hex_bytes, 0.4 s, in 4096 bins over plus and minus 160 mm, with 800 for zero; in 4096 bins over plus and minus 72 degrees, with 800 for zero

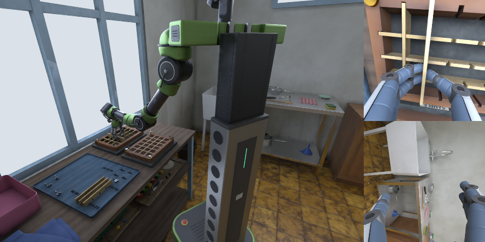R 510 415 1558, 29 28 92, 8 -96 26, 126, tips 0 -75 146, 12 74 147, -12 74 147. L -476 655 1206, -6 99 -9, 46 10 88, 1, tips 0 10 145, 12 -9 146, -12 -9 146. Base. Camera 721, 0 40 92, 100 1 0

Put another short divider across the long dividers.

8008008008008008000008008008008008008008008008007FD7ED80B7D98047FFFFF80081D80F8007E28148007DD817800800800
